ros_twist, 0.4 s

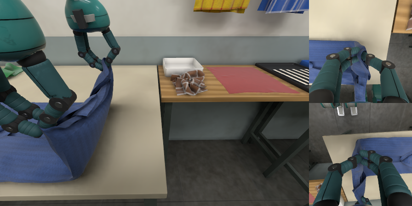R 319 147 940, 5 4 -100, -1 100 4, 0, tips 0 -4 142, 12 6 145, -12 5 144. L 552 142 942, 19 -4 -98, 0 -100 4, 0, tips 0 7 141, 12 -9 144, -12 -8 144. Base. Head 0 35. Camera 196 0 1058, 81 0 -58, 0 -100 0

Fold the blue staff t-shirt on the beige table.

right_twist: {linear: {x: -0.006, y: 0.071, z: 0.074}, angular: {x: -0.04, y: -0.06, z: -0.01}}
right_gripper: {position: 0.000}
right_thumb: {thumb_x: 0.000, thumb_y: 0.000, thumb_z: 0.000}
right_index: {index_x: 0.000, index_y: 0.000, index_z: 0.000}
right_middle: {middle_x: 0.000, middle_y: 0.000, middle_z: 0.000}
left_twist: {linear: {x: 0.005, y: 0.073, z: 0.074}, angular: {x: -0.10, y: -0.14, z: -0.02}}
left_gripper: {position: 0.000}
left_thumb: {thumb_x: 0.000, thumb_y: 0.000, thumb_z: 0.000}
left_index: {index_x: 0.000, index_y: 0.000, index_z: 0.000}
left_middle: {middle_x: 0.000, middle_y: 0.000, middle_z: 0.000}
cmd_vel: {linear: {x: 0.000, y: 0.000}, angular: {z: 0.000}}
head: {pan: 0.00, tilt: 0.00}
